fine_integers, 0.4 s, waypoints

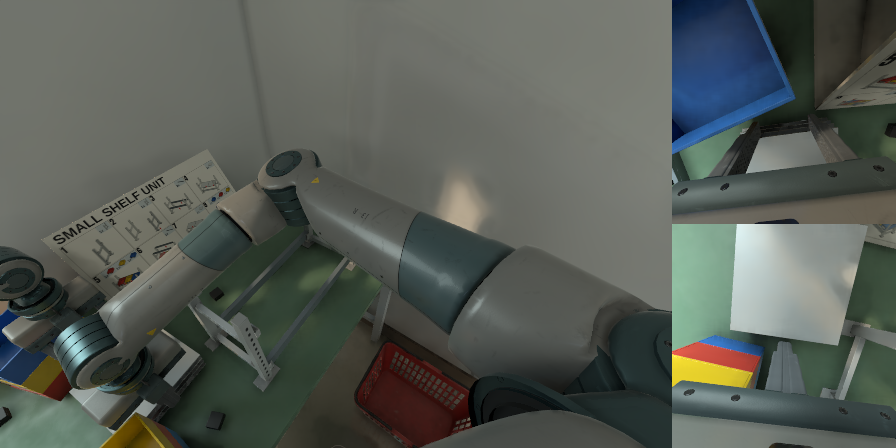R 408 185 69, 5 4 -100, 58 -81 0, 0. L 578 309 69, -6 -4 -100, 58 -81 0, 80. Base. Head -26 45. Camera 130 -32 700, 64 -31 -70, -44 -90 0
40759,18539,6948,-29692,-9565,-991,0,57784,30855,6932,29743,9498,-1061,8047,0,0,0,-4502,7794

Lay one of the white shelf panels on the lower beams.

41674,19223,6453,-29710,-9280,-1079,0,56909,30126,6424,29677,9468,-1096,8047,60,-43,-12,-4502,7794
